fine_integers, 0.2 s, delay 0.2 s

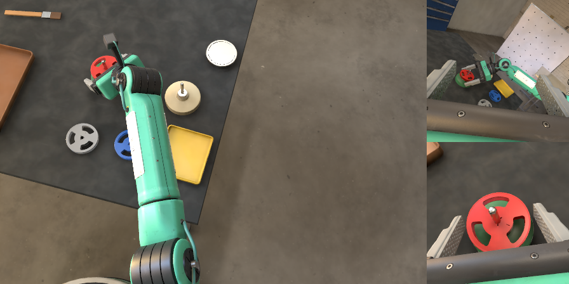R 749 220 34, 26 71 -65, 94 -35 -1, 94. L 482 492 348, 69 -72 -7, -64 -65 40, 110. Camera 402 -192 856, 33 10 -94, 42 -91 5
74864,22017,3424,-20475,-14141,-9325,9419,48222,49160,34803,18218,-3648,14179,11000

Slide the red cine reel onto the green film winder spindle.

74380,20634,5688,-20466,-14194,-9414,11000,48191,49128,34863,18217,-3670,14193,11000
